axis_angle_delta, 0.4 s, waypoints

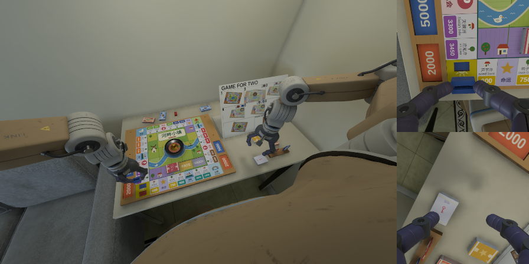R 239 -446 105, 0 0 -100, 96 27 0, 58, tips 0 -37 146, 0 37 146. L 373 86 106, 0 0 -100, -22 -97 0, 24, tips 0 21 145, 0 -20 146. Base. Camera 86 -40 640, 55 -31 -78, -49 -87 0

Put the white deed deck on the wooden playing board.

right position: -3.3 -3.9 -4.4; rotation: -0.01 -0.01 -1.00 26.0; gripper: 5.8; thumb: 0.0 0.0 0.0; index: 0.0 0.0 0.0
left position: 0.0 0.0 0.0; gripper: 1.0; thumb: 0.0 -1.0 -0.3; index: 0.0 1.5 -0.5
base: 0.0 0.0 0.0
